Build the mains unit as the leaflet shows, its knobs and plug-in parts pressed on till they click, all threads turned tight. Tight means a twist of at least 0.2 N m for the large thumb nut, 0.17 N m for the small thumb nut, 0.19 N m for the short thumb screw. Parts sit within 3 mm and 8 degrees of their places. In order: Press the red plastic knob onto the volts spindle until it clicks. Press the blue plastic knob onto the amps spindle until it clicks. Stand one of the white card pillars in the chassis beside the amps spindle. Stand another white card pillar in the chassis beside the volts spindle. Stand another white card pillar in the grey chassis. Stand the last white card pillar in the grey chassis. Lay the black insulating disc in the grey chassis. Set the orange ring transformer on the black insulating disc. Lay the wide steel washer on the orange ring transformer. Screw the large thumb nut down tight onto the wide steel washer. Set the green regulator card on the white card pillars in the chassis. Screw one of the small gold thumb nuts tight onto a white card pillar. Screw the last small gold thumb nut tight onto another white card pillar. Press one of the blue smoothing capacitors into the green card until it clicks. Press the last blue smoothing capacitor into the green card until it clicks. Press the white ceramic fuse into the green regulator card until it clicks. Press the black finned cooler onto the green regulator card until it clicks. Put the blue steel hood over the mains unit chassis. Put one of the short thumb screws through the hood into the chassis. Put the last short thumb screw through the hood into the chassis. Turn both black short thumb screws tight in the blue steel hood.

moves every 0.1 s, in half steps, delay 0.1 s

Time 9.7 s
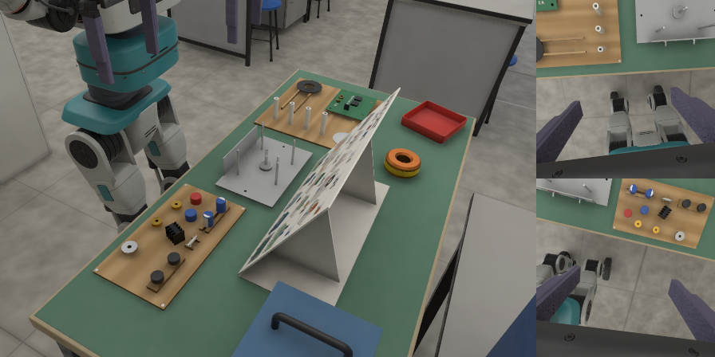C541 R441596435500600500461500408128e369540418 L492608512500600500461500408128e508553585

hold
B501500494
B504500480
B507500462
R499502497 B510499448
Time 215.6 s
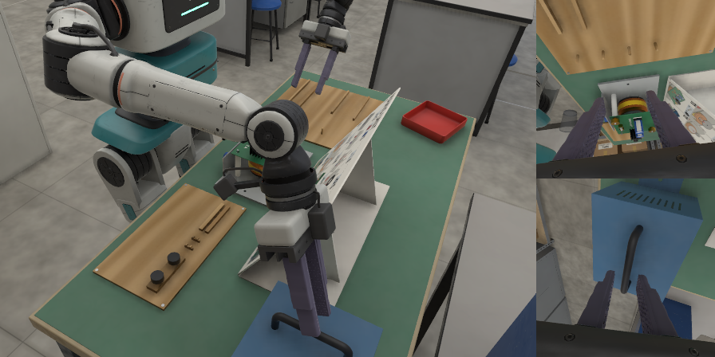C541 R523632326525588460546526585032e438571386 L534644508469577443588500452060e527587617

R499538491
R497532492
R498518495
hold
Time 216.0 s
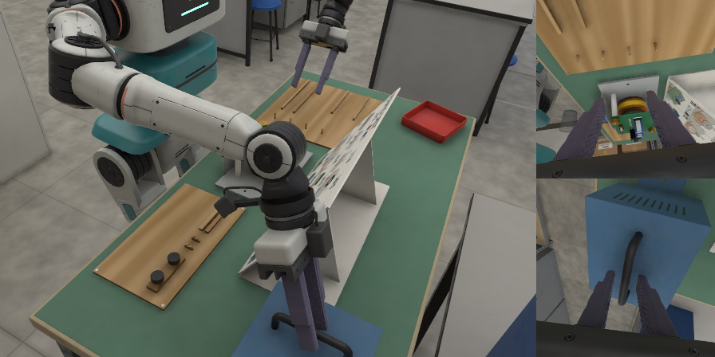C541 R522639324524588460546526585032e439574386 L534644508469577443588500452060e527587617

hold
hold
R500500500500500500468
hold
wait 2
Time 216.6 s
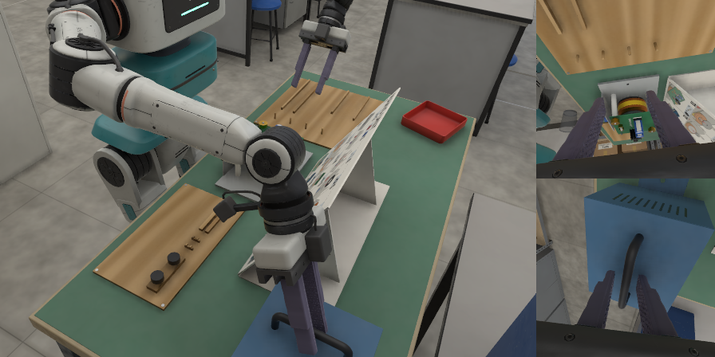C541 R522640324524588460546526585032e439574386 L534644508469577443588500452060e527587617

hold
hold
R497484501500498500500
R492456503500496500500
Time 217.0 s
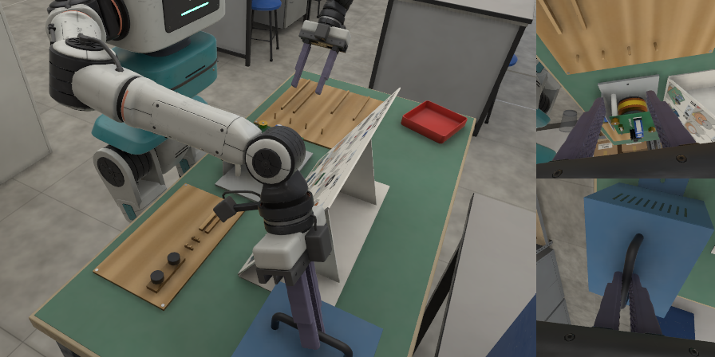C541 R522640324524588460546526585011e439574386 L534644508469577443588500452060e527587617

R474430511499490497500
R445418527499478497500
R421426534500468500500
R411432537500464500500
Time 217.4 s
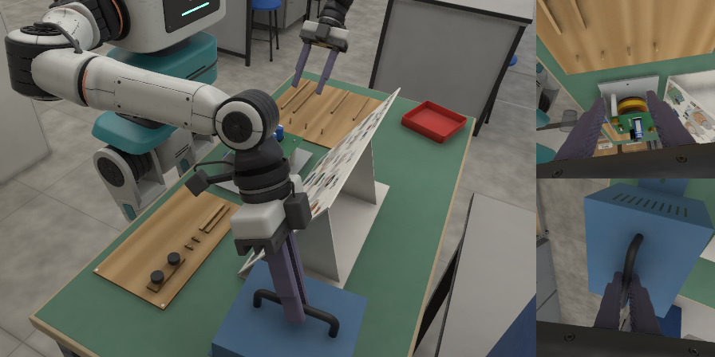C541 R514626328529588463535526590011e428570383 L534644508469577443588500452060e527587617

R410438540500464500500
R411438543500462500500
R411440548500462500500
R413440553501460498500
